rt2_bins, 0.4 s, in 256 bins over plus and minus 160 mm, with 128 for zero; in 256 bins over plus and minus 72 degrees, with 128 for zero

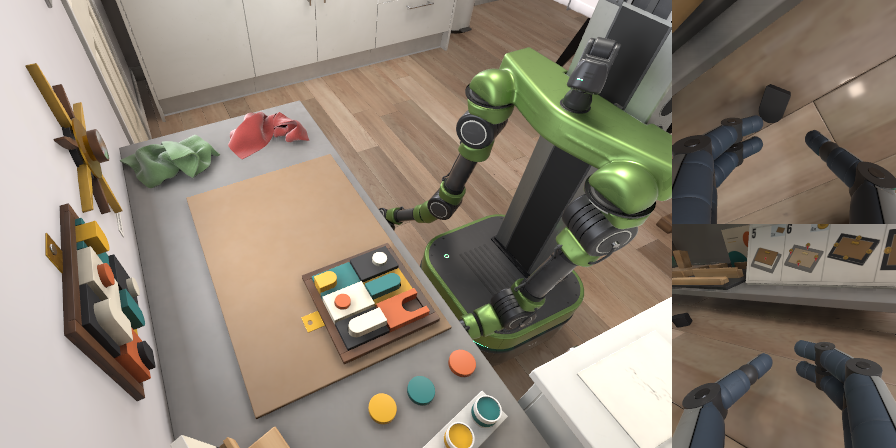R 378 -324 91, 86 40 -31, 42 -91 0, 22, tips 0 -20 145, 12 19 146, -12 19 146. L 463 72 72, 5 2 -100, -59 -80 -4, 41, tips 0 30 146, 12 -29 146, -12 -28 146. Base. Camera 913 559 1542, -27 -60 -76, -91 42 -1

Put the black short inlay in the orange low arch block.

0 128 128 128 128 128 128 211 128 128 128 128 128 128 128 128 128 143 128 117 128 128 124 173 128 128 128 128 128 128 128 128 128 128 128 128
